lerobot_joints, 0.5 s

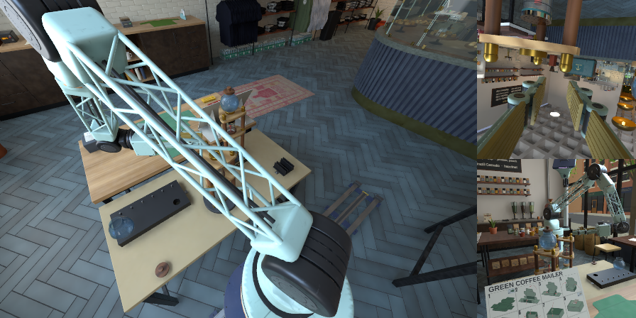R joints -19 56 101 -42 102 -15, 610 -38 1147, -51 -86 -10, 86 -51 0, 38. Torso joints 234. Base. Camera 42 162 1661, 53 -40 -75, -60 -80 0
{"j1.pos": -18.5, "j2.pos": 55.6, "j3.pos": 100.7, "j4.pos": -41.9, "j5.pos": 102.4, "j6.pos": -15.4, "grip.pos": 22, "t1.pos": 234.1, "forward.pos": 0.0, "left.pos": 0.0, "turn_left.pos": 0.0}

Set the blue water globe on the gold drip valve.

{"j1.pos": -25.5, "j2.pos": 61.5, "j3.pos": 92.4, "j4.pos": -35.3, "j5.pos": 106.8, "j6.pos": -14.6, "grip.pos": 37, "t1.pos": 234.0, "forward.pos": 0.0, "left.pos": 0.0, "turn_left.pos": 0.0}
